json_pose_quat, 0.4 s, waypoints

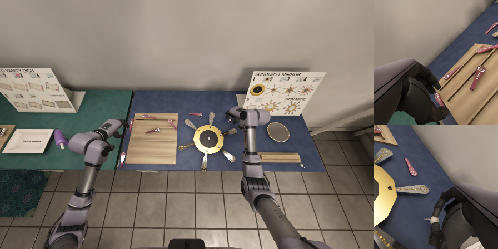R 578 -281 61, -1 0 -100, 86 51 -1, 1, tips 15 34 108, 22 56 110, 5 45 63, -12 43 56, -28 40 51. L 472 351 134, 14 -3 -99, -96 26 -14, 34, tips 15 -22 125, 23 -72 125, 5 -71 125, -11 -40 66, -27 -38 59. Base. Head 0 66. Camera 220 0 786, 41 0 -91, 0 -100 0
{"right": {"position": [0.578, -0.281, 0.061], "rotation": [0.004, -0.497, -0.868, 0.005], "gripper": 0.001, "thumb": [0.015, 0.034, 0.108], "index": [0.022, 0.056, 0.110], "middle": [0.005, 0.045, 0.063], "ring": [-0.012, 0.043, 0.056], "little": [-0.028, 0.040, 0.051]}, "left": {"position": [0.472, 0.351, 0.134], "rotation": [0.045, -0.607, 0.792, -0.056], "gripper": 0.034, "thumb": [0.015, -0.022, 0.125], "index": [0.023, -0.072, 0.125], "middle": [0.005, -0.071, 0.125], "ring": [-0.011, -0.040, 0.066], "little": [-0.027, -0.038, 0.059]}, "base": [0.000, 0.000, 0.000], "head": [0.001, 1.150]}

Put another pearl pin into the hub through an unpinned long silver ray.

{"right": {"position": [0.570, -0.237, 0.063], "rotation": [-0.150, -0.238, -0.960, 0.005], "gripper": 0.000, "thumb": [0.018, 0.046, 0.103], "index": [0.021, 0.045, 0.103], "little": [-0.027, 0.040, 0.051]}, "left": {"gripper": 0.035, "middle": [0.005, -0.072, 0.125], "little": [-0.027, -0.038, 0.058]}}
